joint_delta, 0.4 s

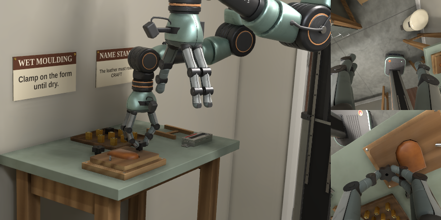R joints -5 5 90 5 -85 0, 388 -266 62, 0 0 -100, 100 -1 0, 18, tips 0 -18 145, 12 18 146, -12 18 146. L joints 33 -3 83 -3 -115 90, 570 215 295, 0 0 -100, 0 -100 0, 126, tips 0 75 145, 12 -74 147, -12 -74 147. Torso joints 945. Base. Camera 1120 1072 469, -51 -84 -20, -86 51 5

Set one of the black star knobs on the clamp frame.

R500501498500500498505t500498500i500504500m500504500 L500499500499500500500 B500500500
